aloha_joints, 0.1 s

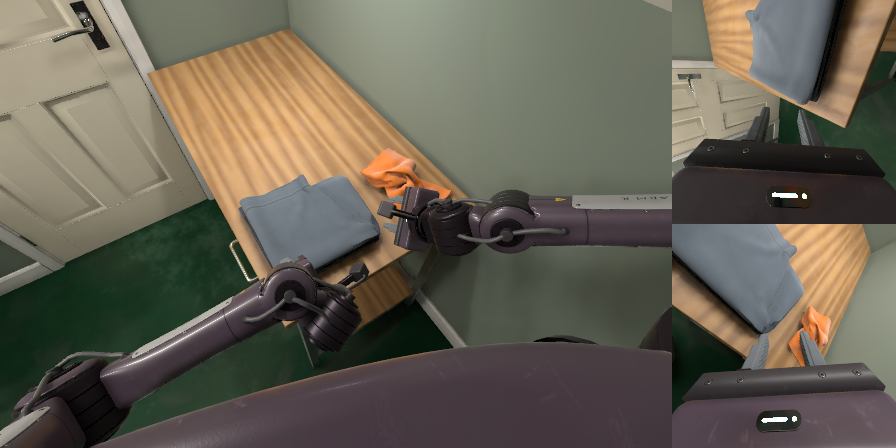R joints 67 76 -107 125 -8 -41 33, 474 -232 1001, 68 13 -72, 70 -38 60, 44. L joints 30 14 -74 103 -65 -109 63, 404 0 972, 72 23 -66, -63 -20 -75, 40. Torso joints 877. Base. Head -14 57. Camera 122 -20 1574, 52 -13 -84, -25 -97 0
[0.518, 0.238, -1.296, 1.796, -1.126, -1.896, 1.100, 0.37, 1.170, 1.323, -1.871, 2.181, -0.142, -0.708, 0.568, 0.40, 0.877, 0.000, 0.000, 0.000, -0.251, 1.000]

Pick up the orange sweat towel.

[0.519, 0.238, -1.298, 1.795, -1.127, -1.895, 1.102, 0.37, 1.215, 1.302, -1.881, 2.164, -0.228, -0.741, 0.766, 0.41, 0.878, 0.000, 0.000, 0.000, -0.252, 0.998]
